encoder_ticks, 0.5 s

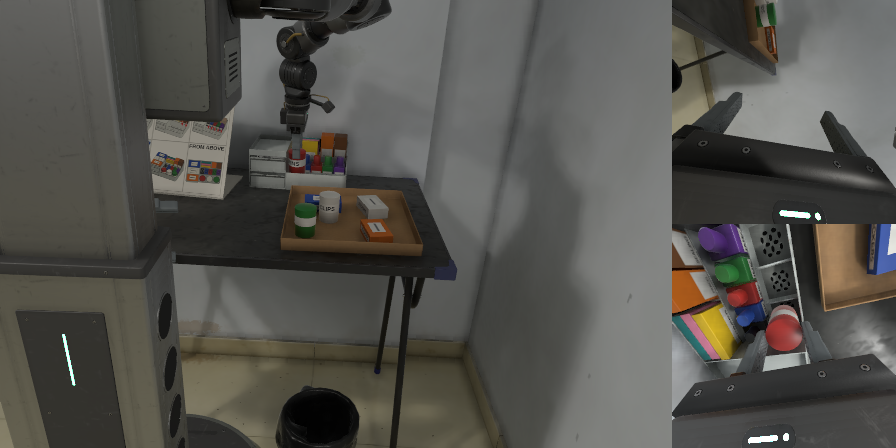R joints 89 23 -117 74 -60 1 56, 625 -249 831, 12 -1 -99, -99 5 -12, 48. L joints 9 28 -122 118 46 0 -114, 81 -57 826, 30 -95 -9, -30 -18 94, 110. Torso joints 745. Base. Camera -674 -302 1193, 91 -5 -41, -2 -100 6
3065,2311,721,2886,1362,2058,2681,48,2149,2370,657,3391,2573,2051,751,110,745,0,0,2048

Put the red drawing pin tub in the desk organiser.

3018,2242,695,2705,1350,2178,2594,45,2149,2369,657,3391,2573,2051,750,110,745,0,0,2048
